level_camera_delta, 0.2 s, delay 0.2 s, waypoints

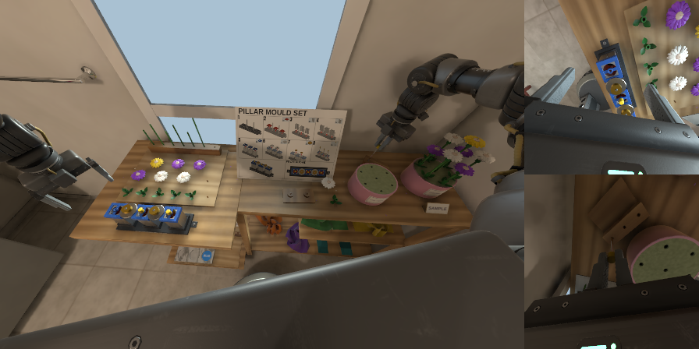R 484 508 520, -1 100 3, 40 3 -91, 12. L -515 447 265, 0 100 0, 59 0 81, 110. Base. Head -11 54. Camera 649, 0 81 59, 100 0 0

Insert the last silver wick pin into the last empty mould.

R493446498500500499488 L500500500 B500500499
